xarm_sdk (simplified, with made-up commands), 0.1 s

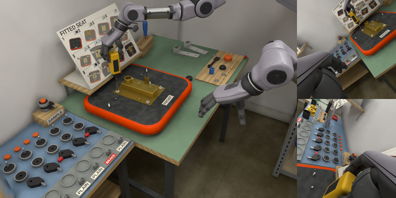R 750 -244 254, 0 -1 -100, 97 26 -1, 36, tips 14 19 124, 23 70 125, 5 70 125, -12 43 56, -28 40 50. L 475 325 325, 6 7 -100, -74 67 0, 96, tips 15 12 123, 26 -105 124, 5 -106 125, -16 -106 122, -40 -102 103. Base. Camera 819 894 893, -15 -77 -62, -98 22 -3
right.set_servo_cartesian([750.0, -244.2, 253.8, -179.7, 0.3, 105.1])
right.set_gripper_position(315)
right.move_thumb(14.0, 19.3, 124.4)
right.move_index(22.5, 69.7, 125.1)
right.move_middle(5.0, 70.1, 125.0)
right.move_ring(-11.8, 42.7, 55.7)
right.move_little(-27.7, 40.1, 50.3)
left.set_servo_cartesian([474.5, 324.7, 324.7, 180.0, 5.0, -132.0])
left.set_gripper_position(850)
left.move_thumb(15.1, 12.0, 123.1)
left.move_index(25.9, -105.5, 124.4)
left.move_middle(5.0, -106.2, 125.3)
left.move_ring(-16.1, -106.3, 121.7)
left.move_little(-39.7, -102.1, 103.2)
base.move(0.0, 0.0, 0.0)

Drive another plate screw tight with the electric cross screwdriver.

right.set_servo_cartesian([750.5, -244.9, 252.9, -179.6, 0.3, 105.2])
right.set_gripper_position(178)
right.move_thumb(18.3, 59.1, 109.5)
right.move_index(21.5, 50.0, 119.1)
right.move_middle(5.0, 50.4, 116.6)
right.move_ring(-11.6, 42.3, 56.0)
right.move_little(-27.4, 39.8, 50.5)
left.set_servo_cartesian([474.8, 324.7, 324.8, 180.0, 5.0, -132.0])
left.move_thumb(15.0, 11.9, 123.1)
left.move_index(25.9, -105.4, 124.4)
left.move_little(-39.7, -102.0, 103.2)
base.move(0.1, 0.0, 0.0)
